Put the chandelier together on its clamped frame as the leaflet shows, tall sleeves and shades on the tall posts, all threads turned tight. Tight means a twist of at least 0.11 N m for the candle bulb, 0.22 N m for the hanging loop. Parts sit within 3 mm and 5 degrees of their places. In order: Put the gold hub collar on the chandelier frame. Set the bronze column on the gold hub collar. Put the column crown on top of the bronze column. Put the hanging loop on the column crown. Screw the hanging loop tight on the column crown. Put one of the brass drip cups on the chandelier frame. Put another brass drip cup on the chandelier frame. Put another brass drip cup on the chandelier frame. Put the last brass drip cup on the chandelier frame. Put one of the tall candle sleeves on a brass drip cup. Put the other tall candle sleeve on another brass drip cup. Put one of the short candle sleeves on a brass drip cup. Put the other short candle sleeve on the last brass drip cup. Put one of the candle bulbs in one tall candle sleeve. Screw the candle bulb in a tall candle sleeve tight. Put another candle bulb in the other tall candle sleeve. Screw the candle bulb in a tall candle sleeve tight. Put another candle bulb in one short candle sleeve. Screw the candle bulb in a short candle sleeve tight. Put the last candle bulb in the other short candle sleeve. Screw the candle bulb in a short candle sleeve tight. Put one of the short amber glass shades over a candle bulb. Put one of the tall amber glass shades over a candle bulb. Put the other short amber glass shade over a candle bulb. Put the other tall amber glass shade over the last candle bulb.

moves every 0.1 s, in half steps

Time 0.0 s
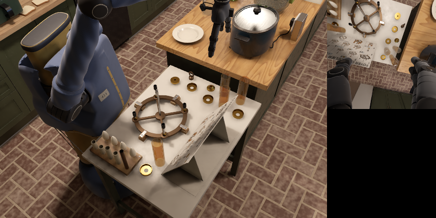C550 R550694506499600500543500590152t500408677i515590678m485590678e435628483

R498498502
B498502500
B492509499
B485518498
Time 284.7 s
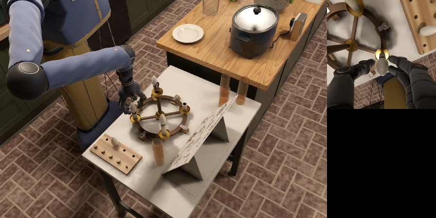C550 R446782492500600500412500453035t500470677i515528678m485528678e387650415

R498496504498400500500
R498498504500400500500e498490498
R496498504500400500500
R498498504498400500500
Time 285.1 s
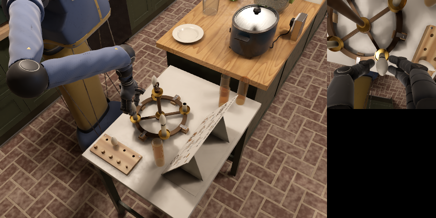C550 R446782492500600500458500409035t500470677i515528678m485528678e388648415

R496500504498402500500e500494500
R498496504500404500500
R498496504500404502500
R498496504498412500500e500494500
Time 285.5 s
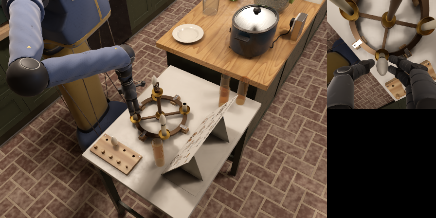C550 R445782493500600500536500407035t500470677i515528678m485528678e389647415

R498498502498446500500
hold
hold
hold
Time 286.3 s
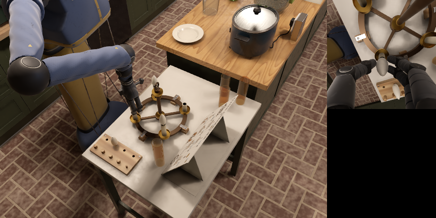C550 R445782493500600500551500414026t500475677i515523678m485524679e389646415

R500498502500554500500t500501499i500495500m500499499
R500498502500582498500t500500499i500495500m500500499e490508497
R500498502500596498500t500505498i500499499m500496498
R500498502502598500500t500509498i500498499m500493499e490506497
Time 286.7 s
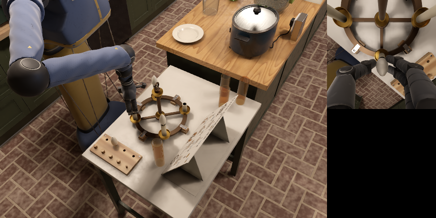C550 R445782492501600500501500400023t500476677i515520678m485523678e389648415

R500498502502600500500t500512497i500496498m500491498
R500496502500600500500i500494498
R500498502500600500500
R498498502500600500500
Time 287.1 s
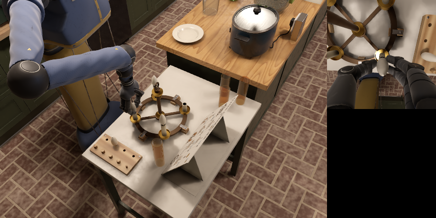C550 R446782492500600500434500425021t500478677i515520678m485522678e387650415

R498498500500600498500m500491497e488506497
R498498502500598498500
R498498502502598500500
R498498502502600500500e483510493
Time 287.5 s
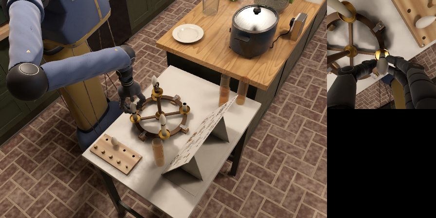C550 R446782492500600500401500487021t500478677i515520678m485522678e386652414

R496498502500600500500
R496498504500598500500
R498498504500600500500e490508495
R498498504500600500500
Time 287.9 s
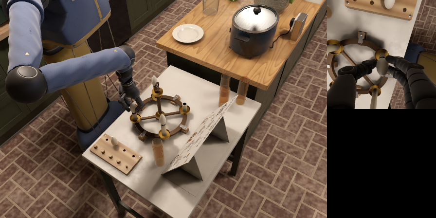C550 R445782491500600500417500556021t500478677i515520678m485522678e385653414

R498498504500600500500e490510497
R498498504502598498500
R498498504502600498500e486508499
R498498504500600500500
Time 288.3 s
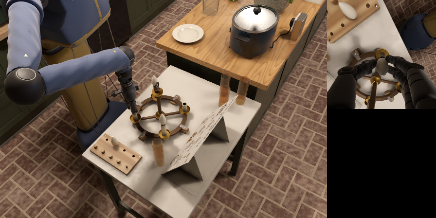C550 R445782491501600500476500597021t500478677i515520678m485522678e383655414

R498498506500598500500
R500498506502600500500e488508497
R498498506502600498500
R498498506500600498500
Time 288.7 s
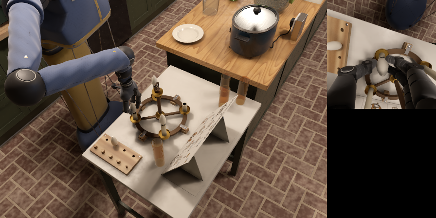C550 R444782492500600500538500592021t500478677i515520678m485522678e383657413

R500498506500598500500e492508497
R500498506502598500500
R500498506502598500500e490508499
R500498504500600498500
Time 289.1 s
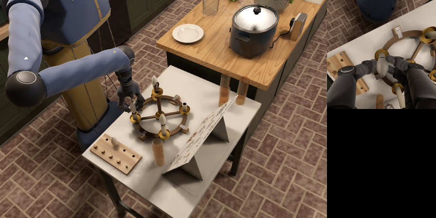C550 R444782492500600500593500536021t500478677i515520678m485522678e383658414

R502498504500600498500e492508499
R502498504500600500500
R502498504502598500500e490508499
R500498504500566498500
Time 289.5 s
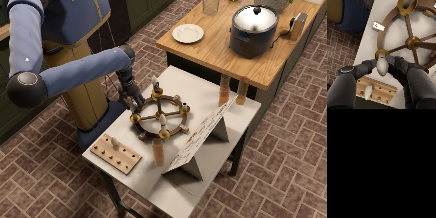C550 R445782493500600500594500465021t500478677i515520678m485522678e383660414

R500496502500528498500
hold
hold
R500496502500494500500t500509497m500493499
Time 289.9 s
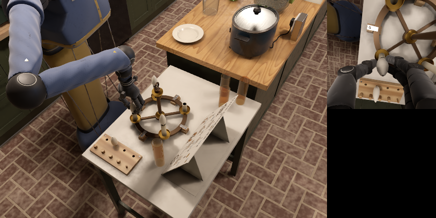C550 R445782493500600500589500454021t500478677i515520678m485522678e382660414

R500494502500482500500t500504499i500498500m500497500
R498494502498452500500t500499500i500501500m500501500
R498496502498420500500t500498500i500502500m500502500e496488496
R498496502498404500500t500497499i500503499m500503499
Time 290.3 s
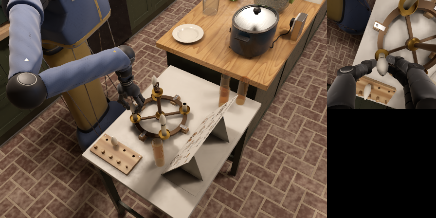C550 R445782492500600500599500485024t500476678i515521678m485523679e383659414

R500496500498402500500t500496500i500504500m500504500
R498498500500402500500t500495499i500505500m500505499e490496499
R498498500500402500500m500503500
R498498502498402500500t500499500i500503500m500501500
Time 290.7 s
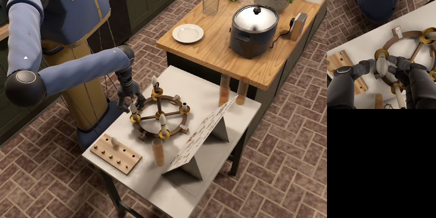C550 R445782492501600500584499554034t500470677i515526678m485528678e382658413

R500498502498402500500e498492498
R502498502498402500500t500501500
R502496502498402500500
R498498502498402502500e498494498
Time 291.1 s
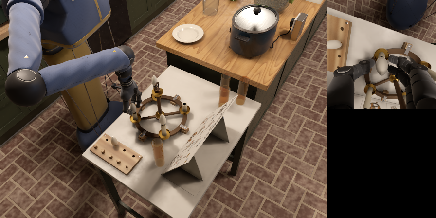C550 R445782492501600500528500596034t500471677i515528678m485528678e383657414

R498498500500402502500
R502498502500402500500e496492500
R502498502498402500500
R502496504498402500500e500492498
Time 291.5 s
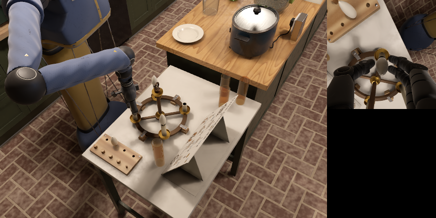C550 R445782491500600500458500591034t500471677i515528678m485528678e384655414

R500498504500402500500
R500498504500402500500e496490498
R500498504498402500500
R502496504498404500500
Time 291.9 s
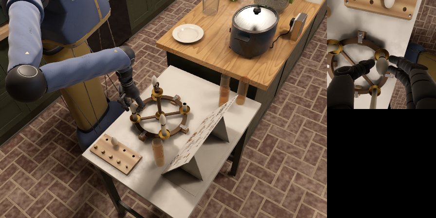C550 R445782492500600500412500548034t500471677i515528678m485528678e385653414

R500498504498404500500e500492498
R500498504500402500500
R500496504500420500500
R498496502500458500500
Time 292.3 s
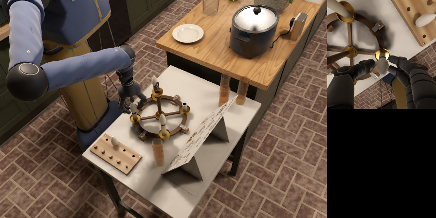C550 R446782492500600500402500480034t500471677i515528678m485528678e386651414

R498498502
hold
hold
R500498504498506500500t500505500i500495500m500494500
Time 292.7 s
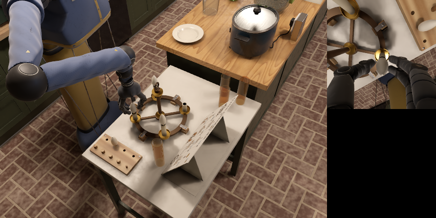C550 R446782492500600500405501470034t500471677i515528678m485528678e386651414

R500498504498512500500
R498496502500518500500t500505500m500494500
R498496502500528500500t500505500i500495500m500494500
R498498502500554500500t500502500m500499499
